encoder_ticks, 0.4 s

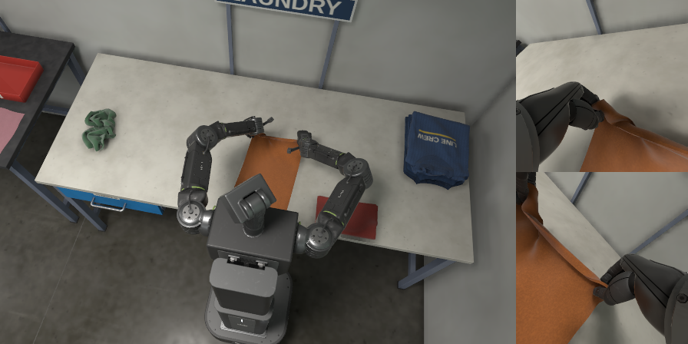R joints 88 27 -122 82 33 -34 87, 647 -109 877, 17 4 -99, 96 20 17, 0, tips 14 35 103, 14 48 105, 4 47 104, -10 42 102, -24 44 92. L joints 91 13 -124 65 73 -54 120, 656 96 876, 5 -32 -95, -66 -72 21, 0, tips 11 -49 98, 18 -46 105, 3 -44 104, -11 -41 102, -24 -42 92. Torso joints 755. Base. Camera -344 -64 2467, 45 7 -89, 19 -98 2
3055,2359,659,2979,2426,1658,3039,0,14,35,103,14,48,105,4,47,104,-10,42,102,-24,44,92,3080,2201,634,2790,2878,1436,3412,0,11,-49,98,18,-46,105,3,-44,104,-11,-41,102,-24,-42,92,755,0,0,2048

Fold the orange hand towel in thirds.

3060,2380,670,3033,2396,1623,3060,0,17,60,90,16,32,98,4,40,101,-10,43,102,-23,44,92,3101,2222,630,2846,2863,1425,3444,0,16,-60,91,16,-31,98,4,-38,101,-11,-41,102,-24,-42,92,755,0,0,2048
